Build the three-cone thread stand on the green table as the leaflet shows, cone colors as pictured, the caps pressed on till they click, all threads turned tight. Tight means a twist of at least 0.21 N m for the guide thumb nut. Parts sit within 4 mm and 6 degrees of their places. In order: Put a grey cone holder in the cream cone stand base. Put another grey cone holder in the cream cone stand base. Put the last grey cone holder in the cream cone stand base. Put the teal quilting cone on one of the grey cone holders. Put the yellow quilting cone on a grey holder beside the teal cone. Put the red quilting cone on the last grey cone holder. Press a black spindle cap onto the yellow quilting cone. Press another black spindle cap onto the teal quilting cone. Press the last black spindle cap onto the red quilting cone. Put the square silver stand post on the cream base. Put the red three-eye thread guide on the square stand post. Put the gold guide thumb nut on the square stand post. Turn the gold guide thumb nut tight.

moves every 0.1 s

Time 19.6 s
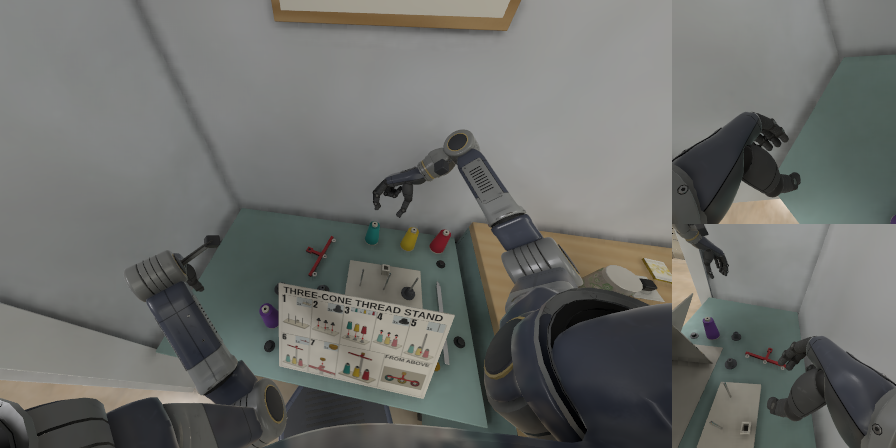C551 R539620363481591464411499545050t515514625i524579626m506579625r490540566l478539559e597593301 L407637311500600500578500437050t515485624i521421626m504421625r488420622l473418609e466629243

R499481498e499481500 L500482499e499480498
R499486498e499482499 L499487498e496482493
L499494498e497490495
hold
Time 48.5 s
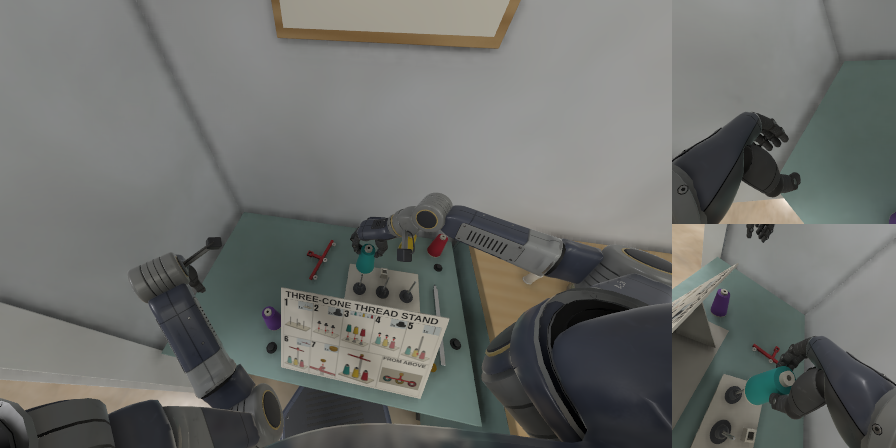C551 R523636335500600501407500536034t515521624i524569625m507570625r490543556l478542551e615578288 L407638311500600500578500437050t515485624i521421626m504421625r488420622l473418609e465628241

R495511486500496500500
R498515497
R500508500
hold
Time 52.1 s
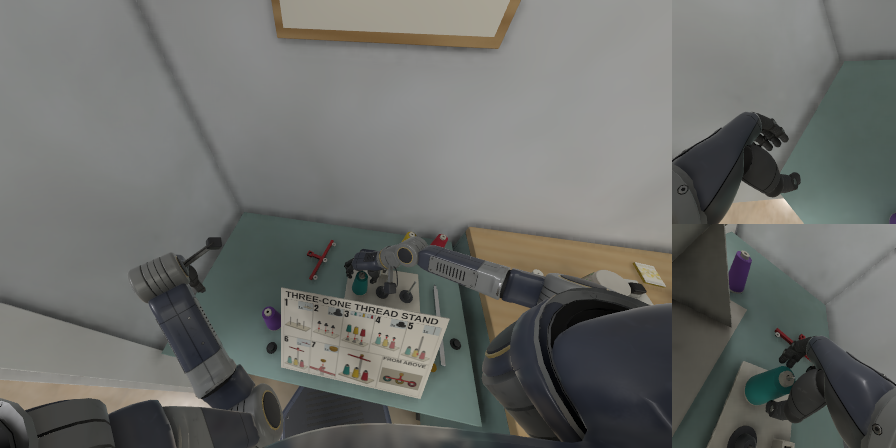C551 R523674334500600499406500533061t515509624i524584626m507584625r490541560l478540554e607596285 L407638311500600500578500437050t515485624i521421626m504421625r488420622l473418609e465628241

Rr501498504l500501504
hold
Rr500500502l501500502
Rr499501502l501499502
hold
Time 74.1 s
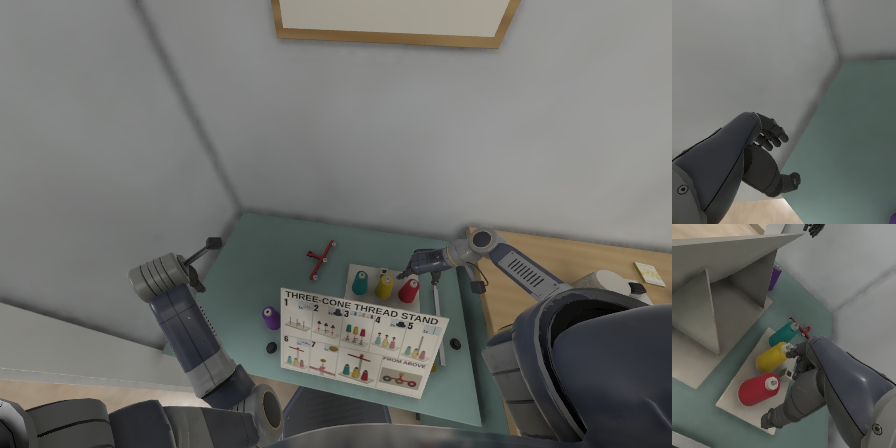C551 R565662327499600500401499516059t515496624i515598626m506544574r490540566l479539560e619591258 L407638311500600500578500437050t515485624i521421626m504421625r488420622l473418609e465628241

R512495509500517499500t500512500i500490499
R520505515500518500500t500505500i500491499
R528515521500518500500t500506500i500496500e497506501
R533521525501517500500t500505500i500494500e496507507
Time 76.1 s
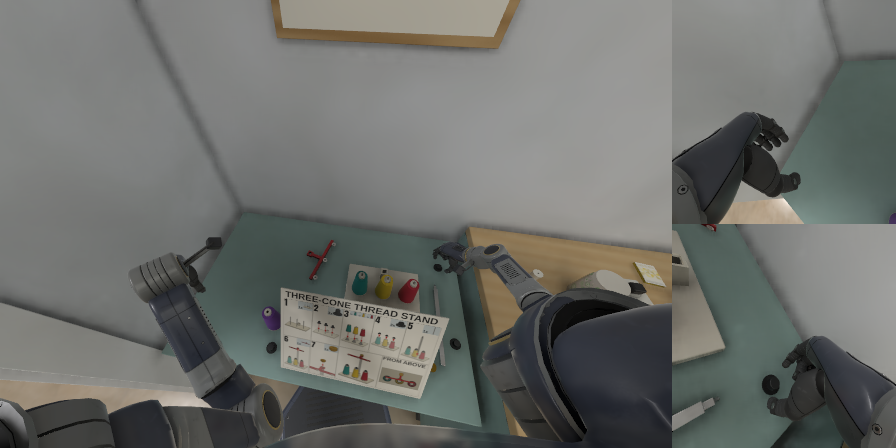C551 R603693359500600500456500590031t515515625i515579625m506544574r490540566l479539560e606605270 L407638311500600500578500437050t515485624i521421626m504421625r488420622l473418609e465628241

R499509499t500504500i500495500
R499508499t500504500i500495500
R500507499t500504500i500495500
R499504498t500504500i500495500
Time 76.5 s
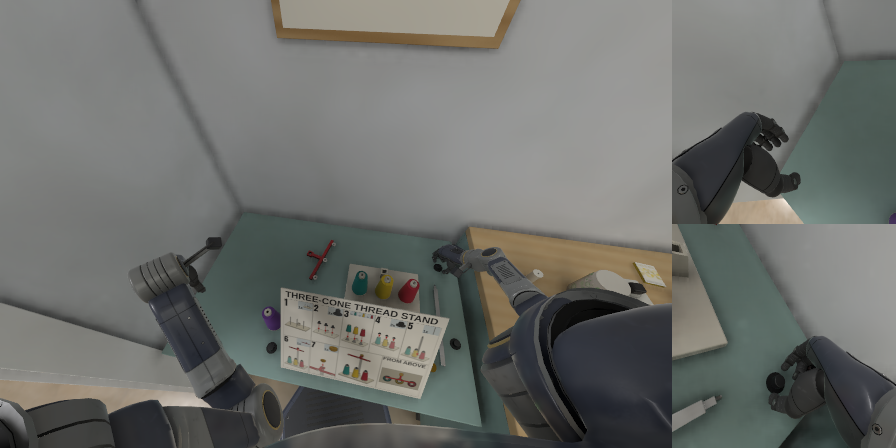C551 R604698359500600500456500590023t515520625i515573625m506543574r490540566l479539560e603607272 L407638311500600500578500437050t515485624i521421626m504421625r488420622l473418609e465628241

R499501499t500504500i500495500
Rt500505500i500495500
Rt500505500i500495500
Rt500505500i500495500
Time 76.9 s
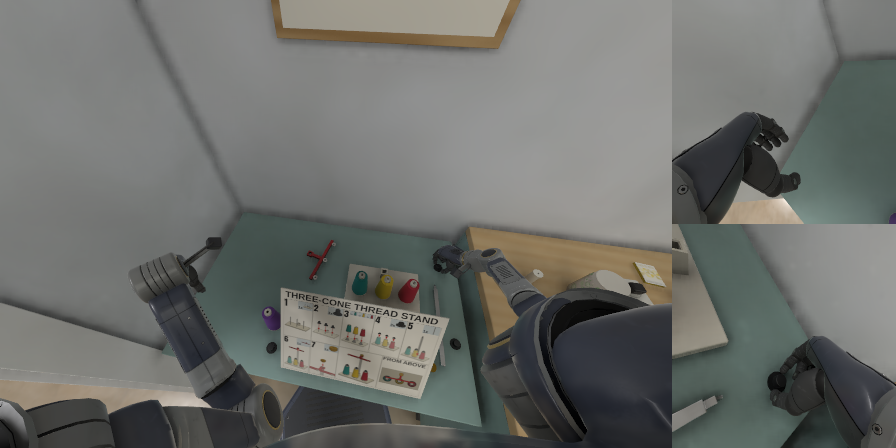C551 R604698359500600500456500590015t515525625i515567626m506543574r490540566l479539560e603607272 L407638311500600500578500437050t515485624i521421626m504421625r488420622l473418609e465628241

Rt500505500i500495500
Rt500505500i500495500
Rt499505500i500494500
Rt500501500i500497500
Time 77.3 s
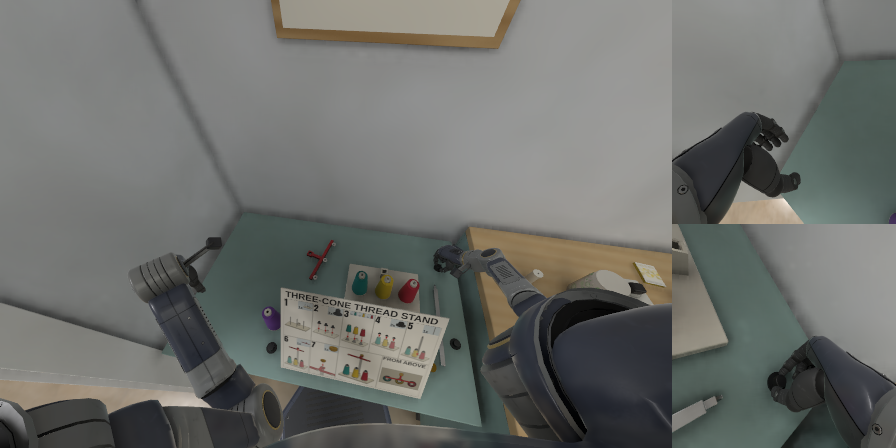C551 R603698359500600500456500590008t515530625i515562626m506543574r490540566l479539560e603607272 L407638311500600500578500437050t515485624i521421626m504421625r488420622l473418609e465628241

Rt500505498i501495498r500500499l500500499
Rt501510497i502491497m500500497r500500497l500500497
Rt501513496i502489496
Rm500500497r500500497l501500497
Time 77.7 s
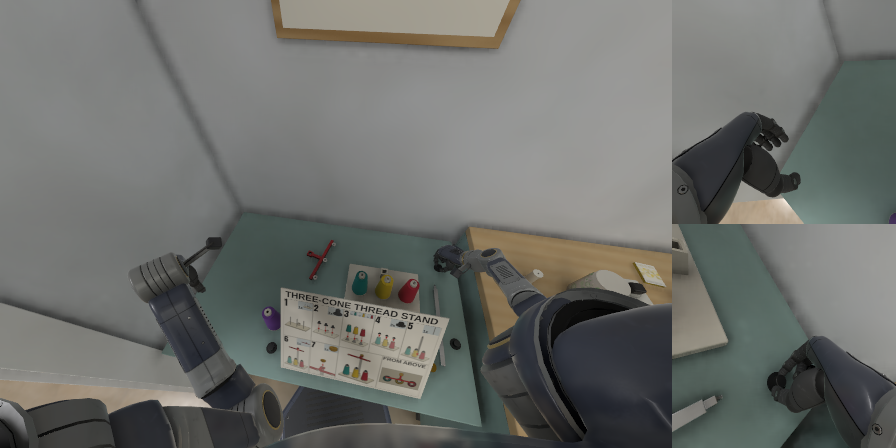C551 R604698359500600500456500590006t515531624i516561626m506544572r490540564l479539557e603607272 L407638311500600500578500437050t515485624i521421626m504421625r488420622l473418609e465628241

Ri501488496m500500497r500500497
Rm500500497r500500497l501500498
Rt501512497m500500497r500500497l500500498
hold
Rm500500497r500501497l500500498
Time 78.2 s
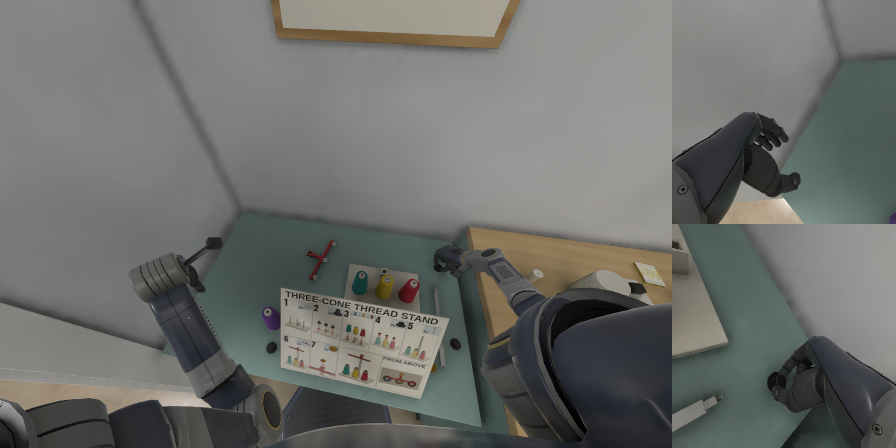C551 R603698359500600500456500590006t515531624i515561625m506544568r490540560l479540554e603607272 L407638311500600500578500437050t515485624i521421626m504421625r488420622l473418609e465628241

R499497499
R499487499m500500497r500501498l500501498
R498476499500498500500e514488492
R489469494500493500500m500501498r499501499e518484488
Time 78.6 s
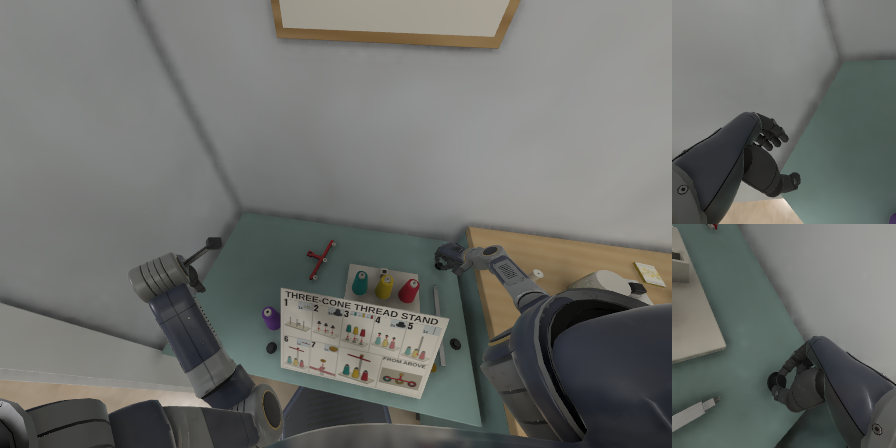C551 R603693359500600500455500589006t515531624i515561625m506544565r490541557l479540552e606605270 L407638311500600500578500437050t515485624i521421626m504421625r488420622l473418609e465628241

R478467488500490500500
R468468484500490500500m500501499r500501499l500501499
R461469481500492500500
R457471480500493500500e513483485
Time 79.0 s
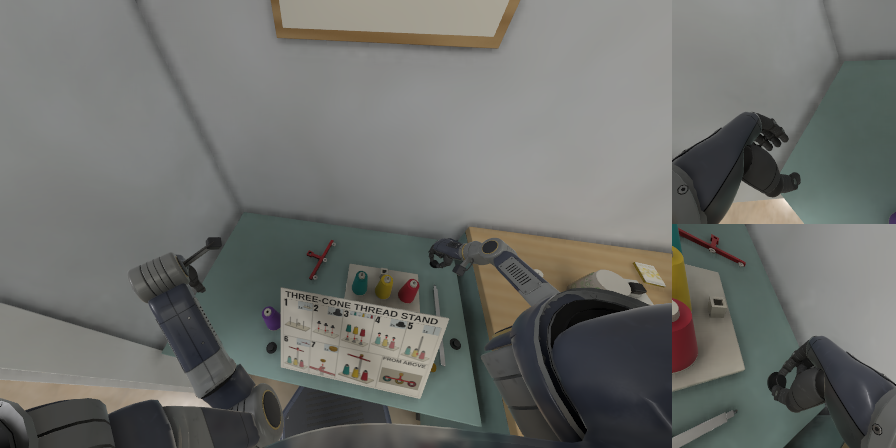C551 R590679352500600501443500582007t515531624i515561625m506545563r490542556l478541551e613599261 L407638311500600500578500437050t515485624i521421626m504421625r488420622l473418609e465628241

R457472480500493500500e513482491
R457473480499493500500e510484494
R457474480499492501500e508487497
R457473481500492501500e506488499
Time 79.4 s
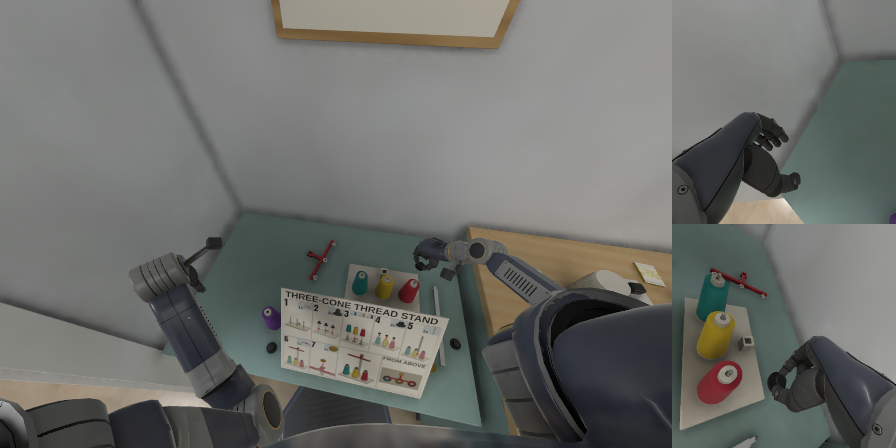C551 R571667343500600500434500575007t515531624i515561625m506545563r490542556l478541551e619591257 L407638311500600500578500437050t515485624i521421626m504421625r488420622l473418609e465628241

R457473480500492501500e505490501
R457474479500493500500
R457477479500493500500
R460485482500490501500
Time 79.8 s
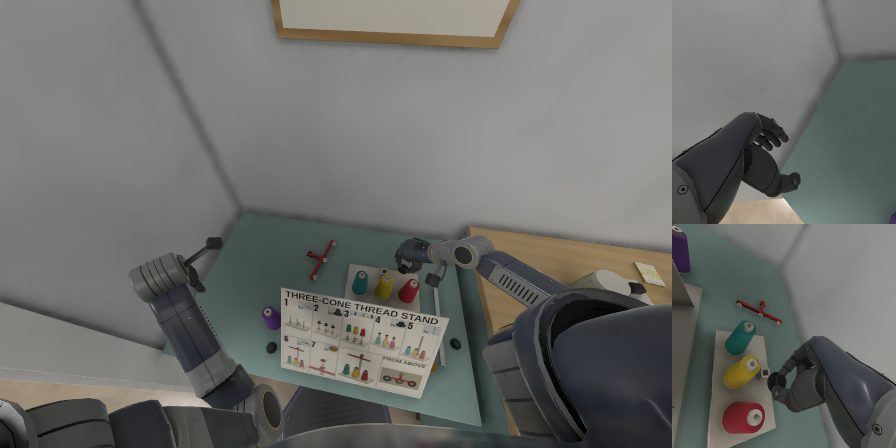C551 R553656334500600501426500567007t515531624i515561625m506545563r490542556l478541551e620588258 L407638311500600500578500437050t515485624i521421626m504421625r488420622l473418609e465628241

R467496485499488501500
R481509491499491500500
R494517496500495500500
R499512499
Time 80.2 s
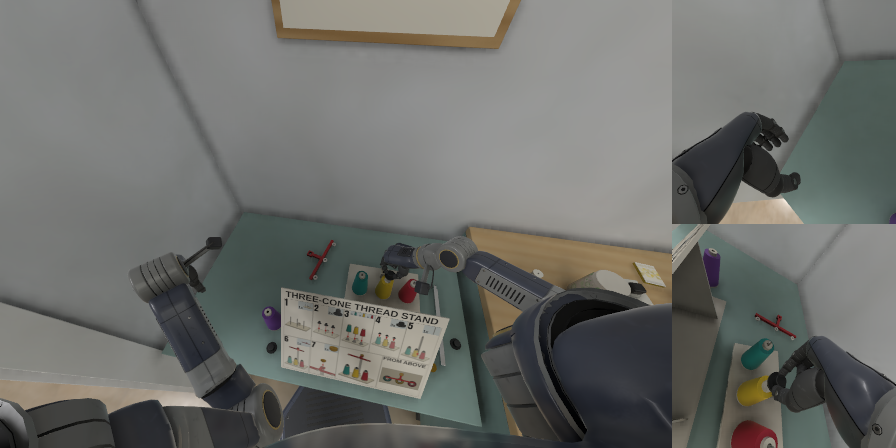C551 R544659330500600500418500557007t515531624i515561625m506545563r490542556l478541551e619590262 L407638311500600500578500437050t515485624i521421626m504421625r488420622l473418609e465628241

hold
hold
hold
R501502500500500502500
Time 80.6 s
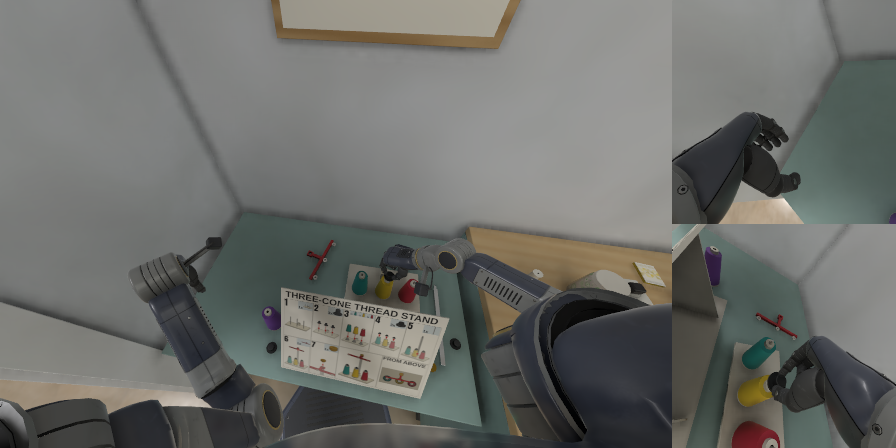C551 R544660330499600500417499556007t515531624i515561625m506545563r490542556l478541551e618590262 L407638311500600500578500437050t515485624i521421626m504421625r488420622l473418609e465628241

R501505501501500504500
R500506500
R500506499500500501500
R500506499e500500503
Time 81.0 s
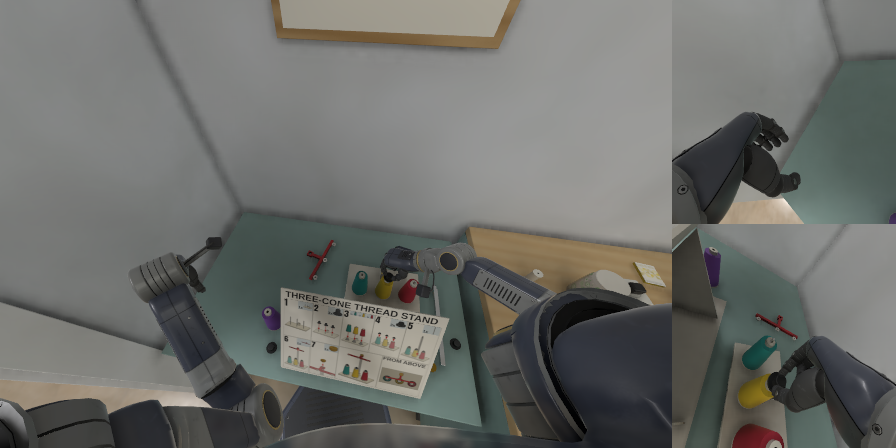C551 R544663330496600500418496556007t515531624i515561626m506545563r490542556l478541551e618592261 L407638311500600500578500437050t515485624i521421626m504421625r488420622l473418609e465628241

R499506499
R500506499
R500506499
R500507499
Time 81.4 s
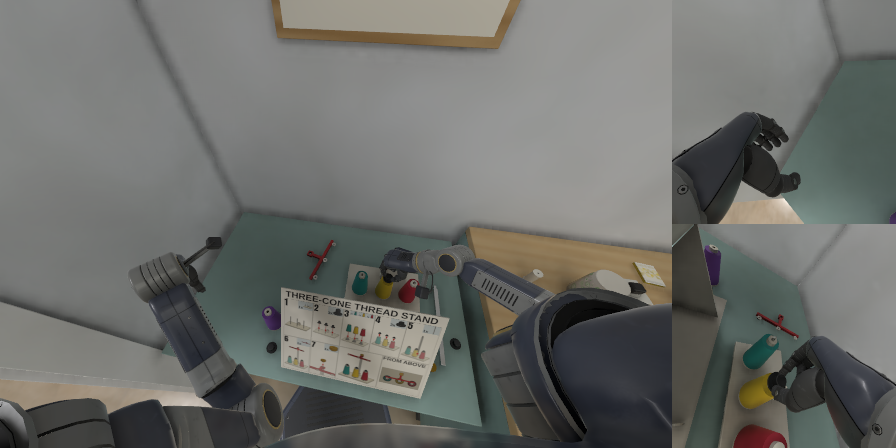C551 R544665331495600501418496556007t516531624i515561625m506545563r490542556l478541551e618592262 L407638311500600500578500437050t515485624i521421626m504421625r488420622l473418609e465628242

R500509499
hold
hold
R500505499
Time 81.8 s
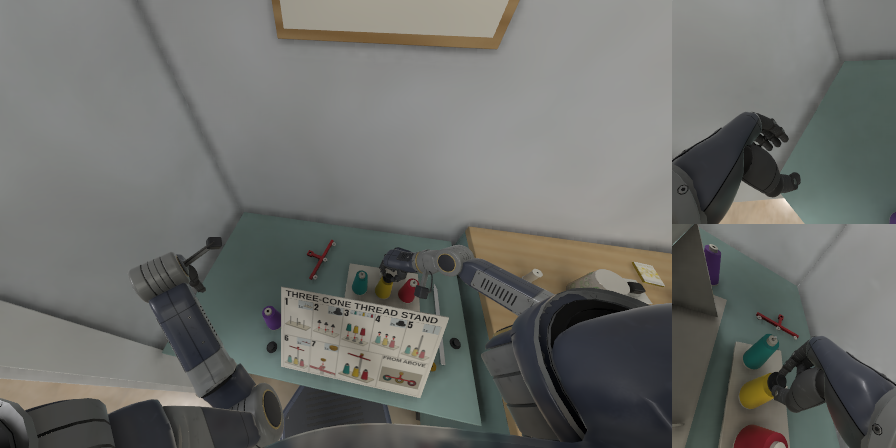C551 R544665331495600501418496557007t516531624i515561625m506545563r490542556l478541551e618592263 L407638312500600500578500437050t515485624i521421626m504421625r488420622l473418609e466628242

R500502499
R500499499
R500496499
hold
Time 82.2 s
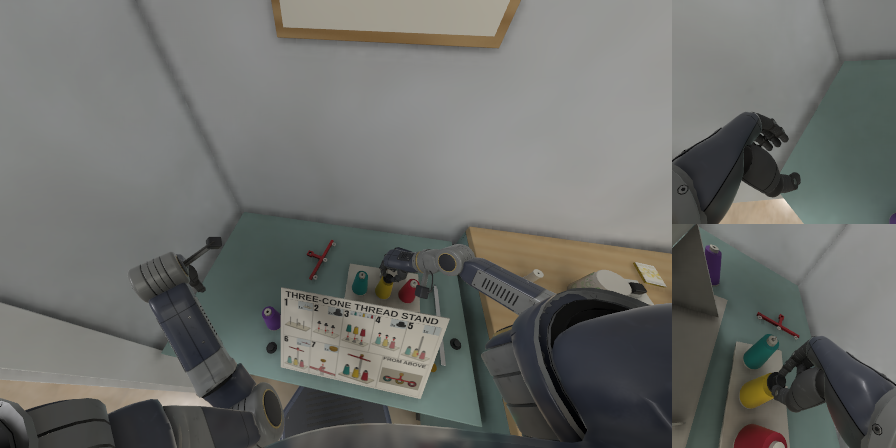C551 R544664330496600500417497556007t516531624i515561625m506545563r490542556l478541551e618592262 L407638311500600500578500437050t515485624i521421626m504421625r488420622l473418609e466628241

R500497499
hold
hold
R500499499
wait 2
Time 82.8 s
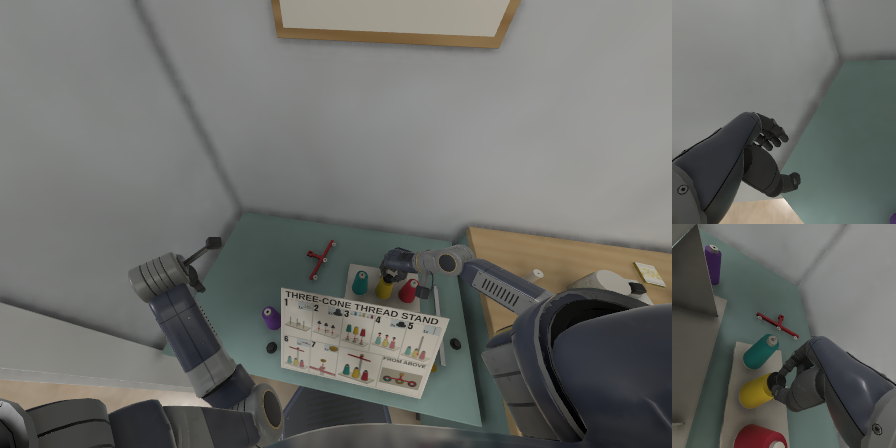C551 R544664330496600500418496556007t516532624i515561626m506545563r490542556l478541551e618592261 L407638311500600500578500437050t515485624i521421626m504421625r488420622l473418609e465628241

hold
R500499499
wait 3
Rt500511497r499501500 L500499500500501500500
R500498499t500505499i501494499r500501500 L501493507500504500500
R500497499t500499500i500501500r500499500 L502485516500508499500
R500497500t500498500i500501500r500499500 L504476525500513499500
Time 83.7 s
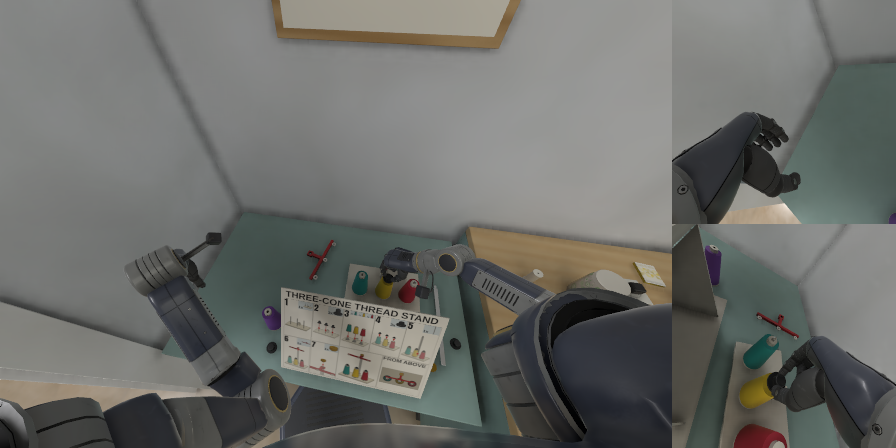C551 R544664330496600500418496556008t516531625i515562626m506545563r490542556l478542551e618592262 L407635315501600500574499432050t515485624i521421626m504421625r488420622l473418609e469626250

R500496500t500497500i500502500 L505470531500517500500
R499489499t500496500i500503500 L504468533500518500500
R499479498t500492500i500508500m500499503r500500502l500499502 L503468534500518499500
R499469498498501499500t500492500i500509500r500499504l500499503 L503467534500518499500
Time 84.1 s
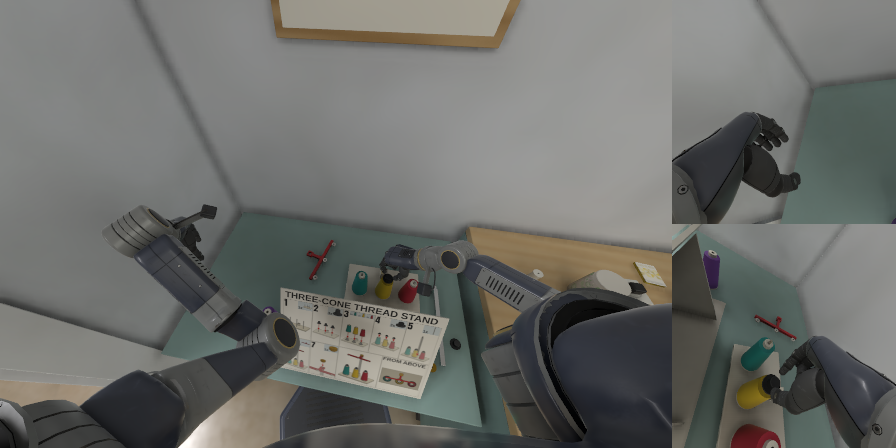C551 R544659330496600500418496556015t516526625i515566626m506545564r490542557l478541551e619590261 L409621330502600499553498415050t515485624i521421626m504421625r488420622l473418609e469616273

R498462498496502499500m500499507l500500504 L504467534501519499500
R495456496494504498500m500500506r500499506l500500504 L504467534501519499500e490468538
R490454491493505498500m500500506l500499502 L504467534500518499500
R480461483493504498500m500500504r500500504l500500502e504480520 L504467534500518499500
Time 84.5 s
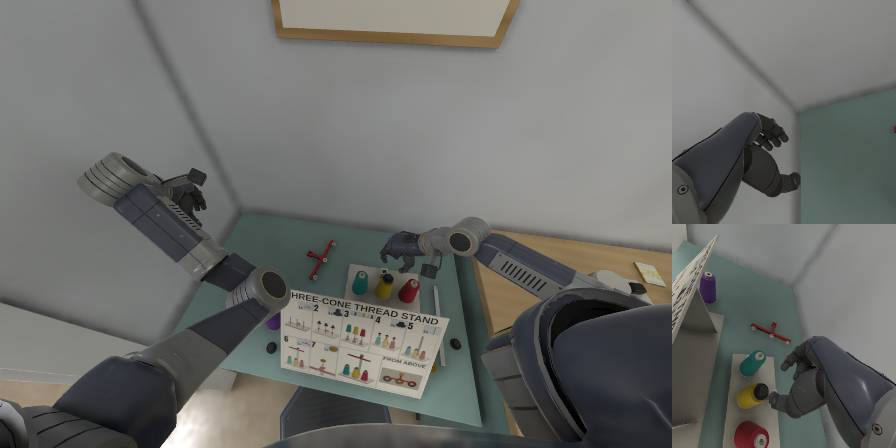C551 R542640328498600493421503561023t515520625i515573626m506544572r490540563l478540556e622581265 L411606346503600498526497403050t515485624i521421626m504421625r488420622l473418609e464601290

R471470474492504498500m500500502r500500502e500485524 L504468533500518499500
R466477468493504498500m500500501r500500502l501500502e496493525 L504467533501518499500
R464482466495503498500 L504467534501518499500
R464486465495503499500 L504468534500518499500
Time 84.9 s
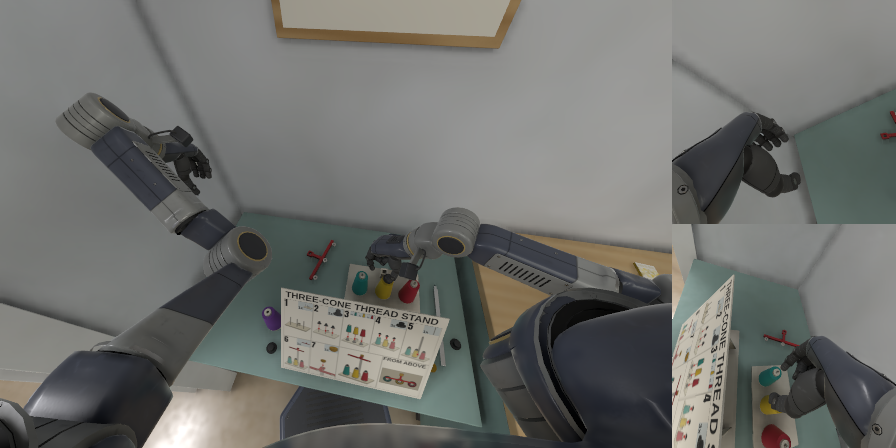C551 R529629315501599483424512564023t515520625i515573626m506544574r490540566l479540558e620577276 L413592362503600496497496400050t515485624i521421626m504421625r488420622l473418609e456585301

R463489465495503499500l500499501 L505468534500518499500
R462491465494503499500 L505468533501517499500
R462492466494504499500 L504470531501516499500
R460495468494504498500e455512552 L503476525501514499500
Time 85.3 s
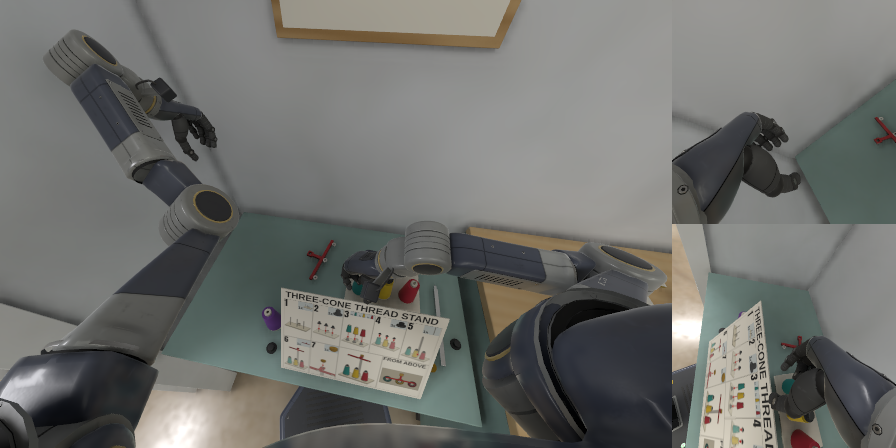C551 R513625299502597475428519567023t515520625i515573626m506544574r490540566l478539559e609583294 L414578377503600495471496405050t515485624i521421626m504421625r488420622l473418609e444565306

R457499470494503498500l501500501e445512552 L502482518501510499500
R455503473495503498500e438515544 L502491509
R454507476496504498500e435516535 L501497501501501499500
R454511479501502498500e431511527
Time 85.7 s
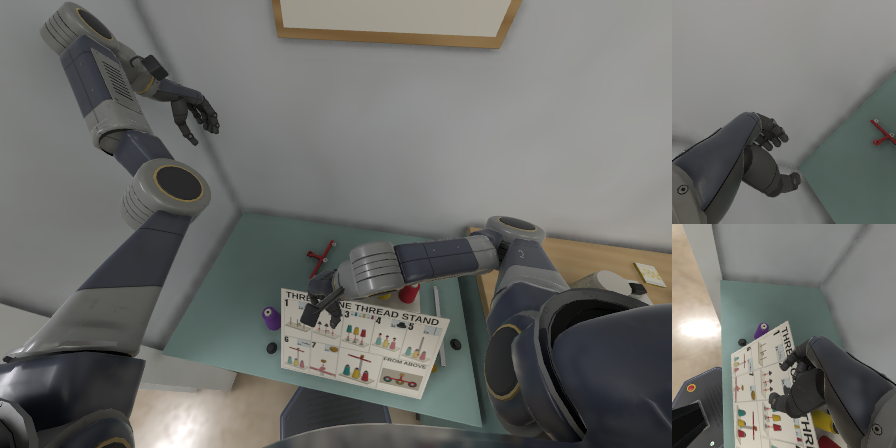C551 R494626287504594467433526569023t515520625i515573626m506544574r490540566l479539560e582589313 L415573382503600495461496408050t515485624i521421626m504421625r488420622l473418609e439556306

R454516483507500497500e428507520
R454521488510500497500e432505512
R456525493510500497500e440505503
R459528497509500498500e449505497
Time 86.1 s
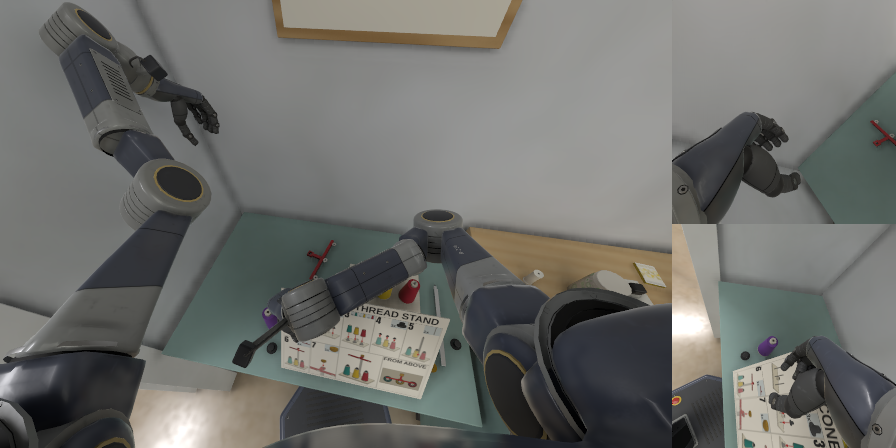C551 R474635282508597479434521572023t515520625i515573626m506544574r490540566l479539560e551592318 L415573382503600495461497408050t515485624i521421626m504421625r488420622l473418609e439556306

R462532499509500498500e456505493
R465537500509499498500e461506489
R469540500510499498500e465508486
R475544500510500497500e469510484
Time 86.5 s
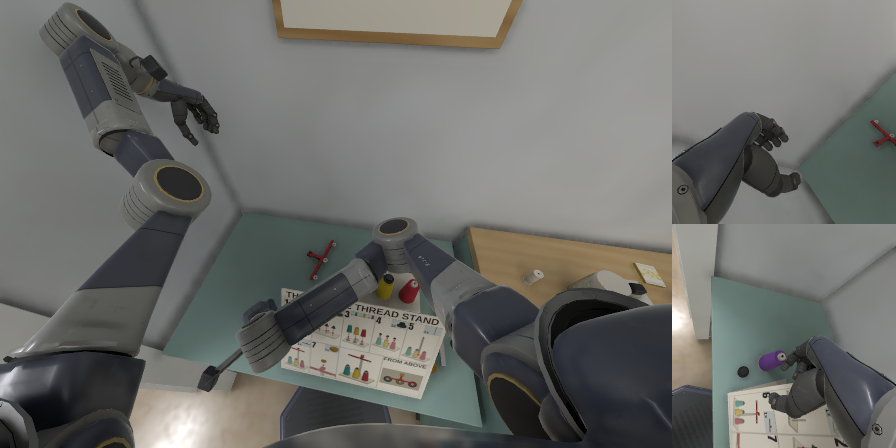C551 R458652282512599493435513575023t515520625i515573626m506544574r490540566l479539560e532594312 L415573382504600495462497408050t515485624i521421626m504421625r488420622l473418609e439557306

R480546499509500497500e473511482
R486548499509499498500e478513481
R490550499509499498500e481514479
R495550499508500498500e483514477
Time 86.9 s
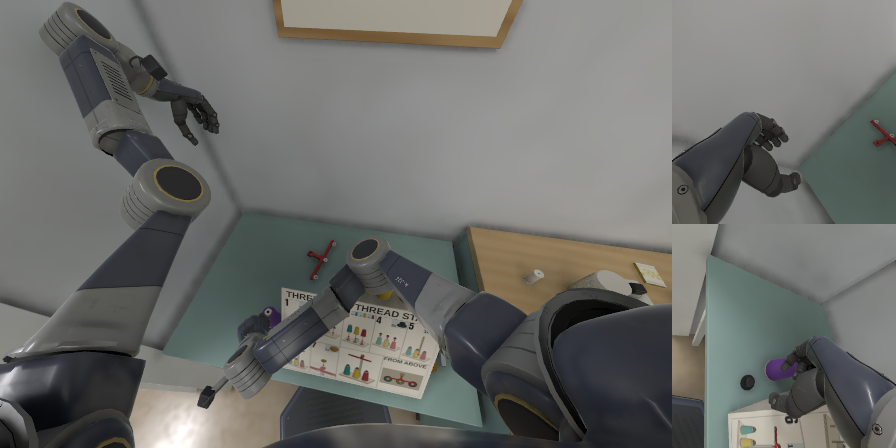C551 R450673282517598507435506576023t515520625i515573626m506544574r490540566l479539560e521600303 L415573382504600495462497408050t515485624i521421626m504421625r488420622l473418609e439556306

R499547499508500498500e486514477
R501538499506499499500e490512481
R501527499504500499500
R501513500
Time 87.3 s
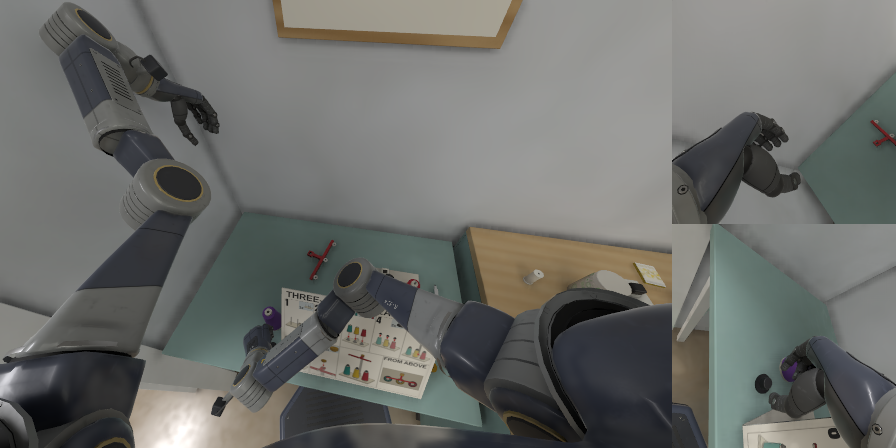C551 R450690283520597516435501576023t515520625i515573626m506544574r490540566l479539560e515605294 L415573382504600495462497408050t515485624i521421626m504421625r488420622l473418609e439556306

hold
R501500500
hold
hold
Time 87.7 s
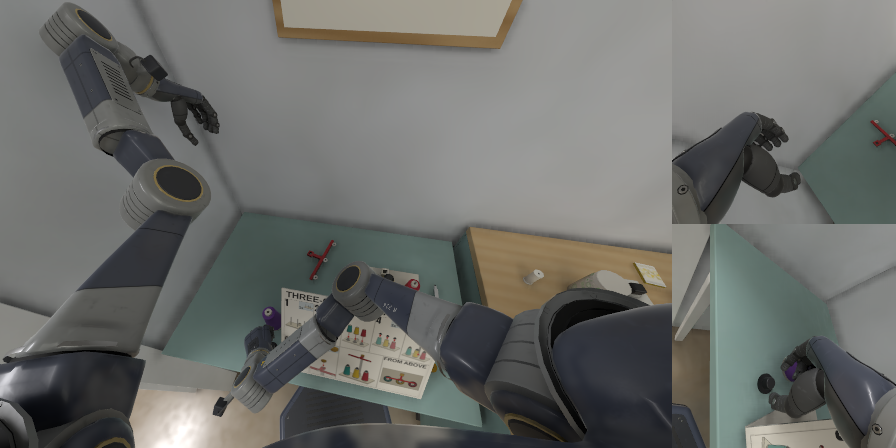C551 R450691283520597517435500576023t515520625i515573626m506544574r490540566l479539560e515606293 L415573382504600495462497408050t515485624i521421626m504421625r488420622l473418609e439556306

hold
R502499499 L502499498
L503499498
R502500500
hold
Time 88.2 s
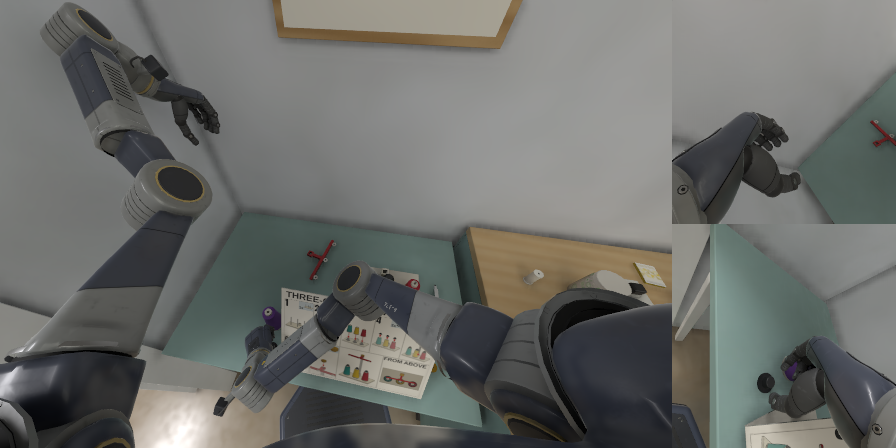C551 R450691283520597516435500576023t515520625i515573626m506544574r490540566l479539560e516606293 L416573382504600495462497408050t515485624i521421626m504421625r488420622l473418609e440557306

hold
hold
R501504499t500506500i500493500
R501508498
R501509498i500492499
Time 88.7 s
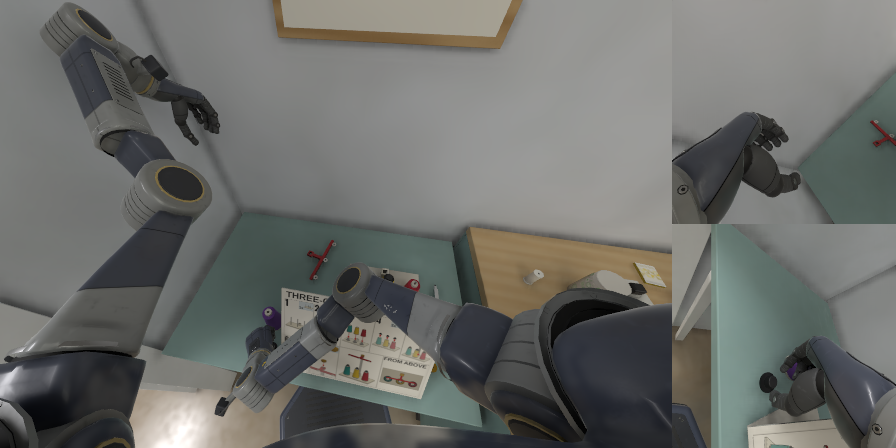C551 R450693283520597516435500576017t516524625i516568626m506544574r490540566l479539560e515606292 L415573382504600495462497408050t515485624i521421626m504421625r488420622l473418609e440557306

R501509499t500505500i500492500
R501509499i500494500
R501508499t499505500i500494500
Rt500505500i501493500
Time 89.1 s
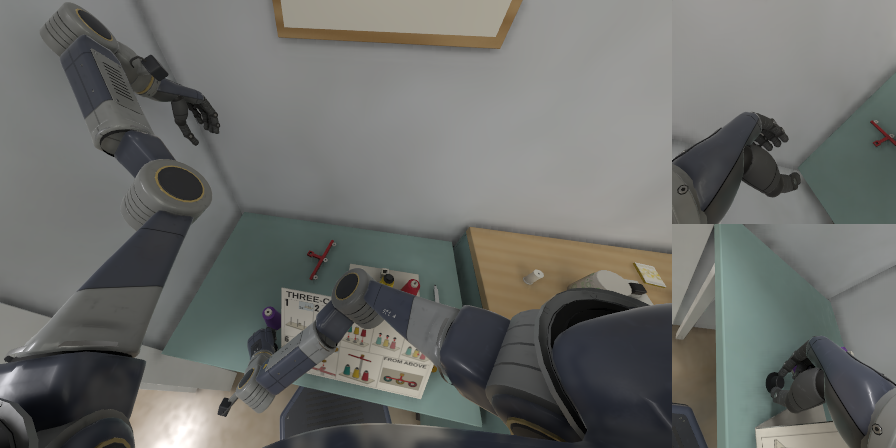C551 R450697282520597517435500576008t515529625i516561626m506544574r490540566l479539560e515608290 L415573382504600495462497408050t515485624i521421626m504421625r488420622l473418609e440557306

Rt500502499i501496499
Rt501506498i501492497m500500499r500500498l500500499 L502499499
Rt502511496i502489495m500500497r500500497l500500497
Rt502513497i502489496r500500497
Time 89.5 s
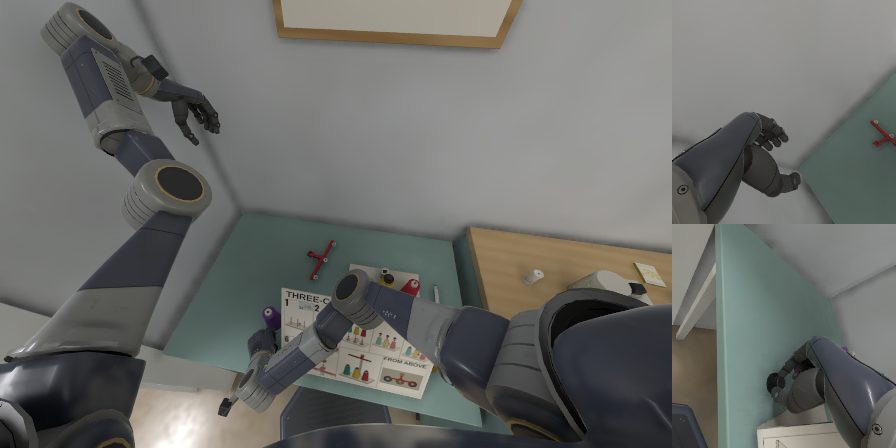C551 R450698282520597516435500576007t515529624i516559626m506544573r490540565l479539558e515608290 L416573382504600495462497408050t515485624i521421626m504421625r488420622l473418609e440557306

Rm500500497r500500497l501500497
Rt501510497i501491497m500500497r500500497
Rt500506498i500494498m500500497r500500497l500500498
Rt500505499i500495499m500500497r500500497l500500498
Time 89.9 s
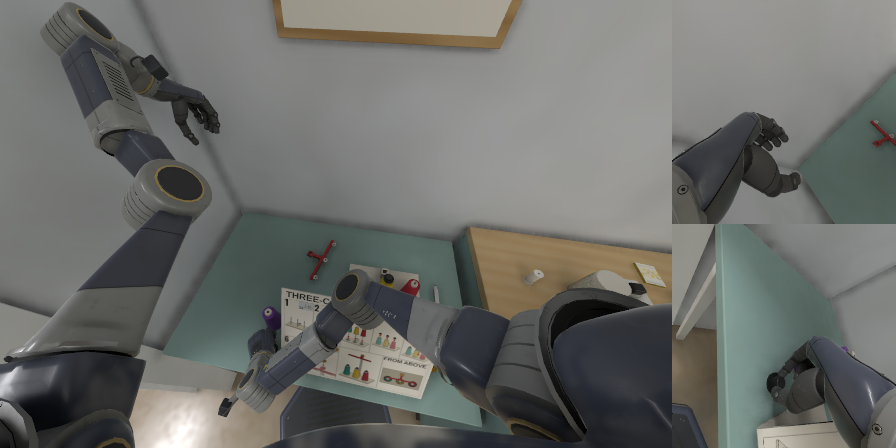C551 R450698282520597517435500576007t515529624i516559625m507544569r490540561l479539555e515608290 L416573382504600495462497408050t515485624i521421626m504421625r488420622l473418609e440556307

R501500500m500500497r500501498l500501498
Rt501506499
Rr499502500l500501500
R501498500t501507498i501494498r499501500
R501489500500499501500t501506498i501495498
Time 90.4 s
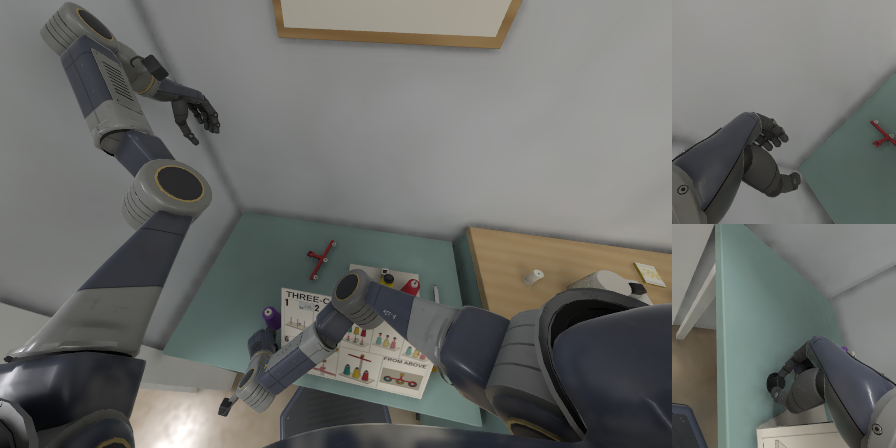C551 R450697283520597516435500576008t515529624i516559626m507544566r490541559l479541554e515608290 L416573382504600495462497408050t515485624i521421626m504421625r488420622l473418609e440556307

R501477499498498502500t501506499m500500501e507491517
R502463500494498503500e513486526
R502453501492497504500t501506499i501494498e520484531
R502449501491496504500t501508498i501493498m500500499e523483530
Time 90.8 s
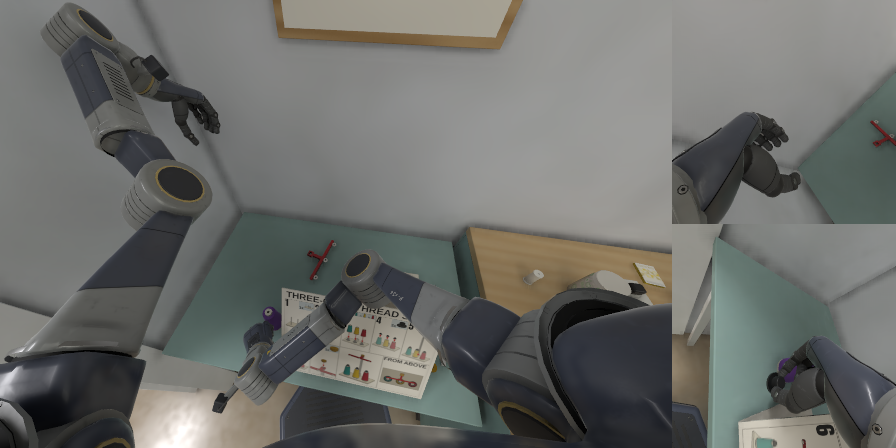C551 R450682282515598510432503573008t515529624i516559625m507544567r490541559l478541554e521603301 L416573382504600495462497408050t515485624i521421626m504421625r488420622l473418609e440557307

R502447501490496505500t501509498i501492498m500500498r500501499l500500499e523482528
R502446502489496505500t501510497i501491497m500500497r500501498l500501498e524481526
R504446503489495505500t501511497i501489496r500501498e526482523
R509447506489495505500i502488496r500501498e531482521
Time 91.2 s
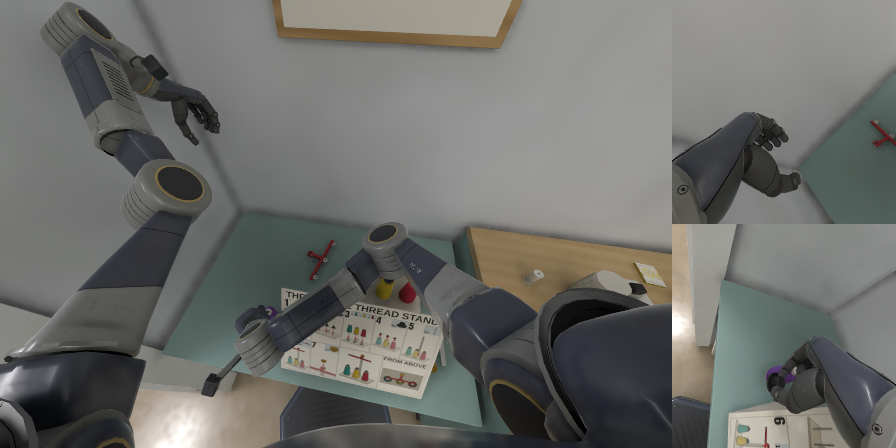C551 R451658283507600494427509567007t516530624i516559625m507544564r490542558l478542552e531595312 L416573382504600495462497408050t515485624i521421626m504421625r488420622l473418609e440556306

R515450509489496505500i502489496m500501499l500500499e536482519
R520453512489496506500e543483517
R525455516489495506500t502511497r500500499e550483513
R529458519489495505500
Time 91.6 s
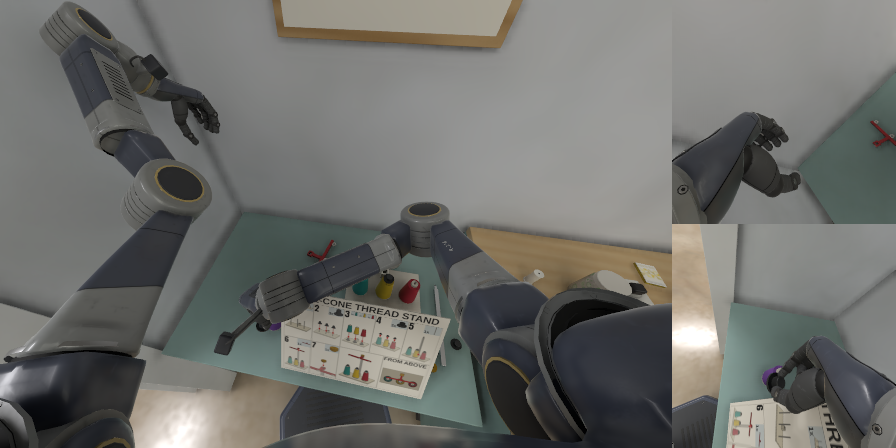C551 R459637288500598478421513560007t516530624i516559625m507545563r490543556l478542551e550587320 L416573382504600495462497408050t515485624i521421626m504421625r488420622l473418609e440556306

R532462521489495505500
R535467523488495505500
R537471525488495505500
R539479526489494506500
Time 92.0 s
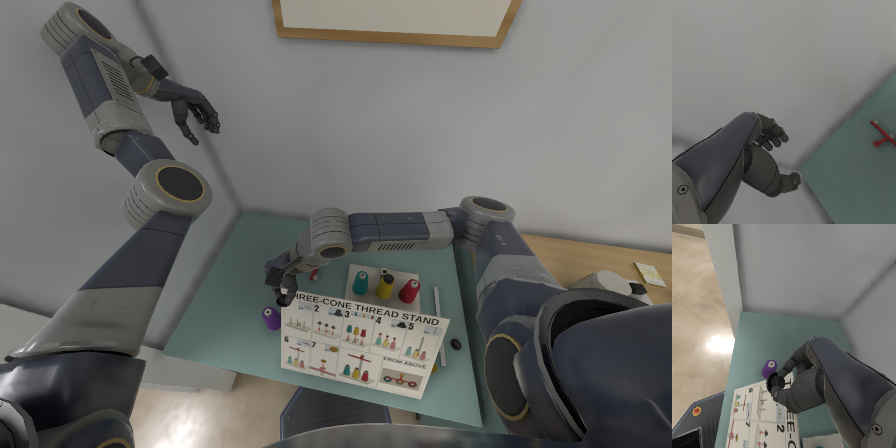C551 R473622298495592461416517551007t516530624i516559625m507545563r490543556l478542551e575583318 L416573382504600495462497408050t515485624i521421626m504421625r488420622l473418609e439557306

R540488526492493506500e546502477
R536496522500491503500e533498482
R530502518509489501500
R528509516513487500500t500508498i501493498
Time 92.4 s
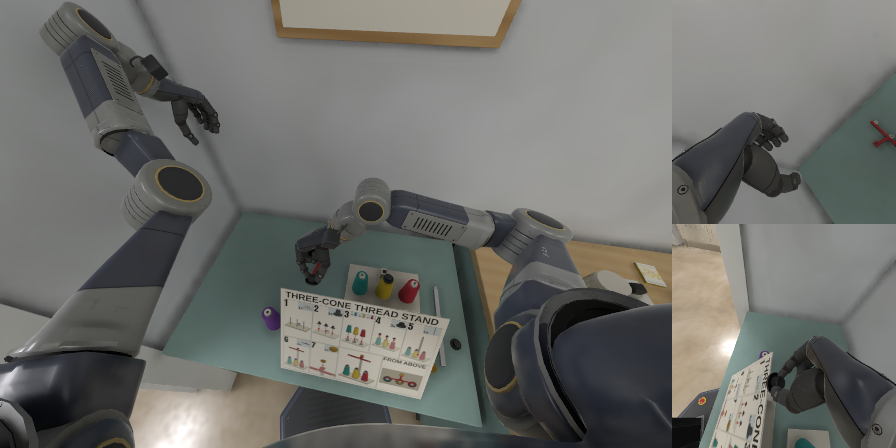C551 R489619309495592460409512539007t516530624i516559625m507545563r490543556l478542551e592583309 L415573382503600495462497408050t515485624i521421626m504421625r488420622l473418609e439557306

R529514516514487500500t500505499i500496499m500499501r500500501l501500501
R529518517514488500500m500499502r500500502
R530522517514487500500m500499502r500499502l501499502e518505480
R531526517514487500500m500500502r500499502e517505479
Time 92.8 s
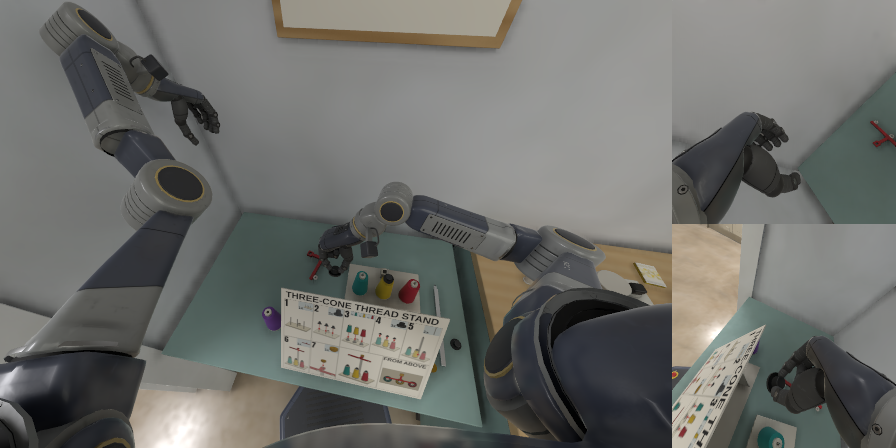C551 R502627318500598480403504522008t516529624i516559626m507544565r490542558l478541552e602585301 L415573382504600495462497408050t515485624i521421626m504421625r488420622l473418609e439557306

R530528517514488500500
R531530517513488500500
R532532517513488500500
R527531515514488501500
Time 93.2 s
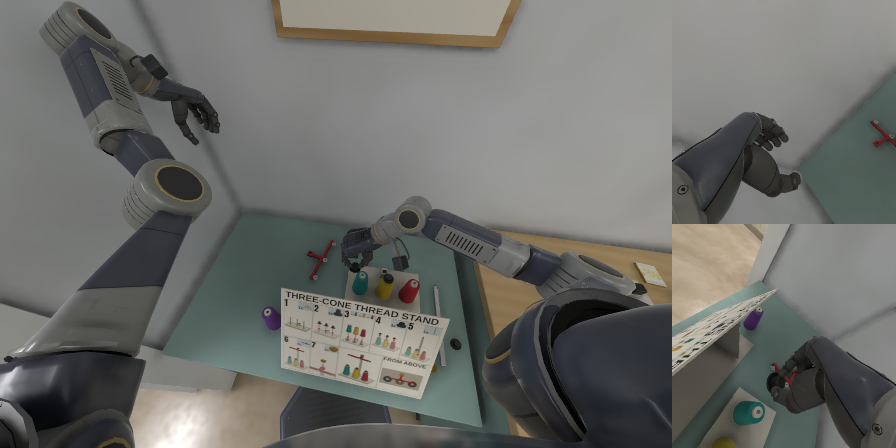C551 R516641328500600500400500505008t516529624i516559626m507544566r490542559l479541553e608590289 L415573382503600495462497408050t515485624i521421626m504421625r488420622l473418609e439556306

R521529511514488500500e505510481
R513527505513488500500e502508486
R506525501513488500500e500510488
R502523499510491500500e498511491
